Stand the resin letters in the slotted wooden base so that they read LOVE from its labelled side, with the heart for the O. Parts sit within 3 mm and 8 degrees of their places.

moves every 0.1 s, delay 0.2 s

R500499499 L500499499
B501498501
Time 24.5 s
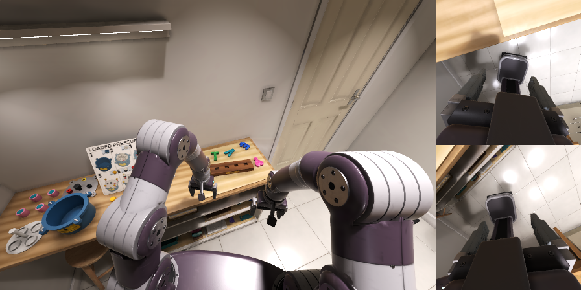C543 R547660317500600499599500488094e548545279 L482672345499600499599500487094e471555311

B504493502
B507487504
B511480506
B515474507
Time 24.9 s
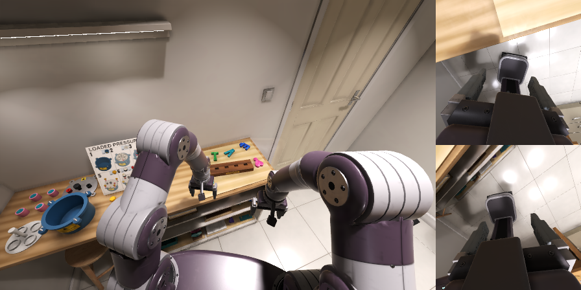C543 R547660317500600499599500488094e549545279 L483672345500600499599500487094e472555311

B518468509
B521462511
B524457513
B526453514
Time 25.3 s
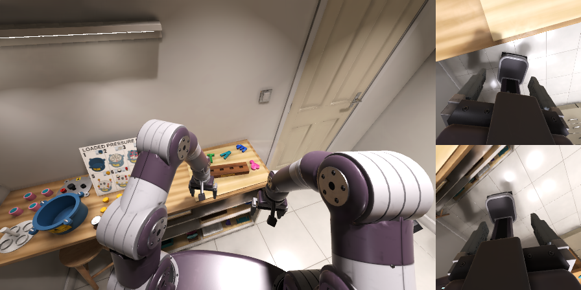C543 R547660317500600499599500488094e549545279 L483672345500600499599500487094e472555311

B528449515
B531446516
B532443517
B533441517
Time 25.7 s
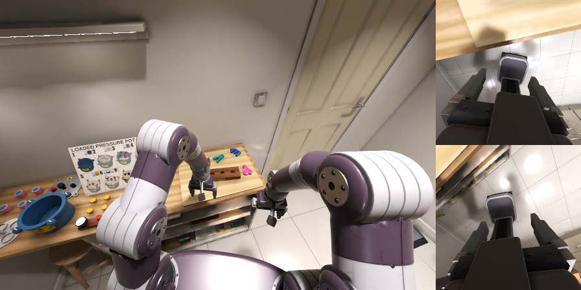C543 R547660317500600499599500488094e546545278 L483672345500600499599500487094e469555310

B534440518
B535439518
B534439518
B534440518
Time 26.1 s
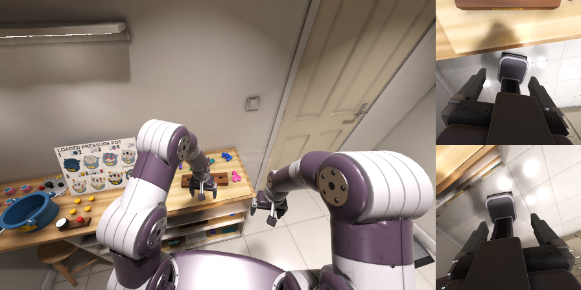C543 R547660317500600499599500488094e549545279 L482672345499600499599500487094e471555311

B533442517
B531444516
B529447516
R498499498 B528451515
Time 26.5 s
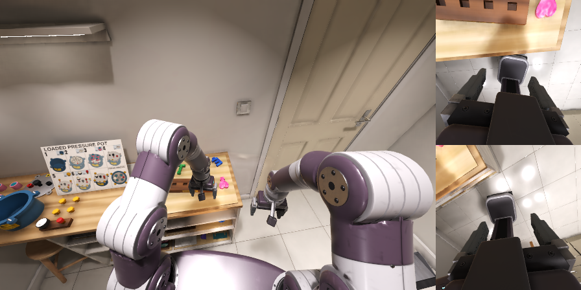C543 R547660317500600499599500488094e545545277 L482672345499600499599501487094e468555310

B526455513
B523460512
B519465510
B516471508
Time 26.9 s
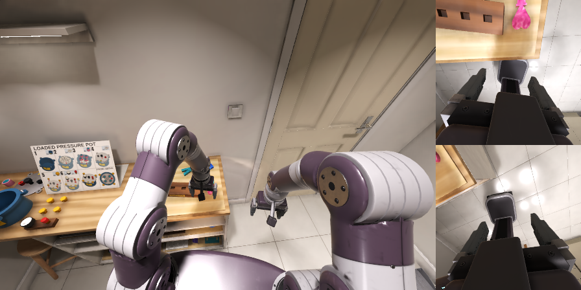C543 R546660317500600499599500488094e545545277 L482672345499600499599501487094e468555310

B513477507
B509483505
B506489503
hold
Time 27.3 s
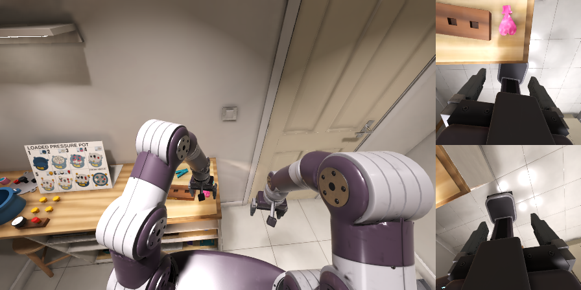C543 R546660317500600499599500488094e546545278 L482672345499600499599501487094e469554310

hold
hold
hold
hold
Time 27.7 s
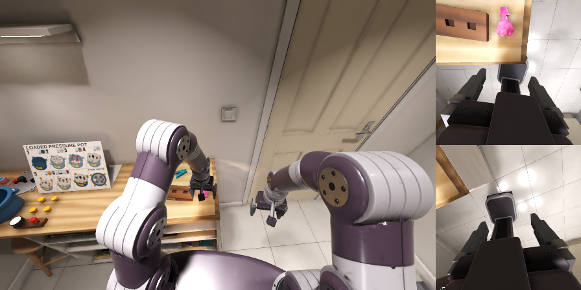C543 R547660317500600499599500488094e548545278 L482672345499600499599500487094e471555311

hold
L494501507500495499476
L485502514500489498500
L478504522499480497500
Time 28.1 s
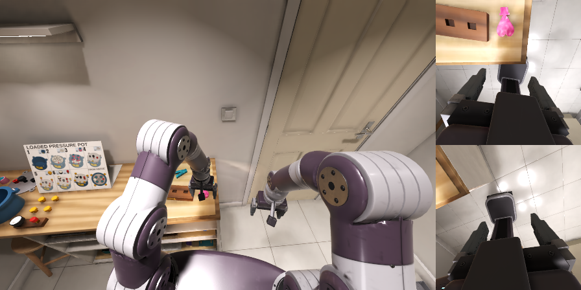C543 R547660317500600499599500488094e548545279 L482672345500600499599500488094e471555311

L475506527499472497500
L475507528499468496500
L476507528499467496500
L476508527499466495500
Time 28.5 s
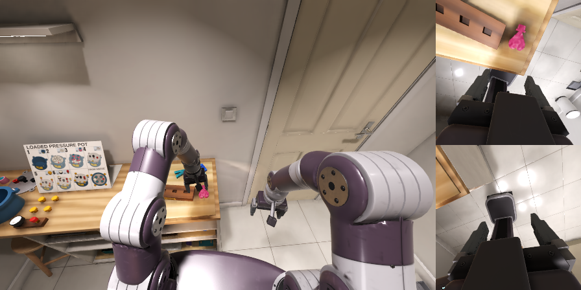C543 R547660317500600499599500488094e549545279 L473674356505600498597496522070e465559317

L476508528500466494500
L476508528499467494500
L476509529499467493500
L476510529499467492500
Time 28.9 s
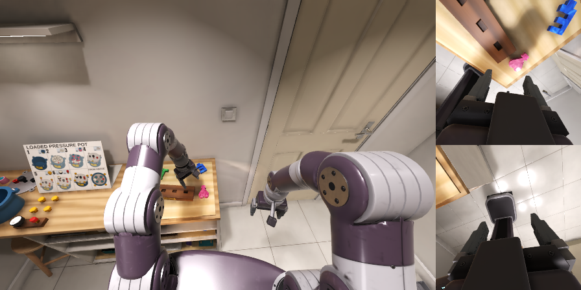C543 R547660317500600499599500488094e548545279 L462678369514599500573490568070e456565325

L476511529499467491500
L477511529499467491500
L478511528499467490500
L478513528500467489500
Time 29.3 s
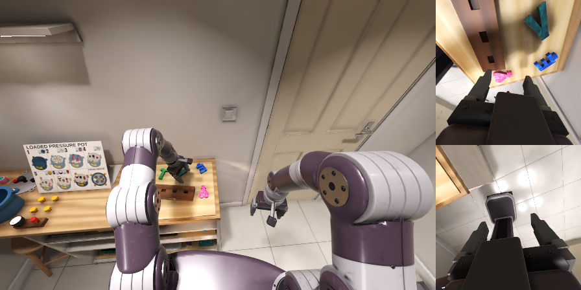C543 R547660317500600499599500488094e549545278 L452683382525597507529486595070e446575331

L478514529500468488500
L478516529499469487500
L479518528500470486500
L482520525500472486500
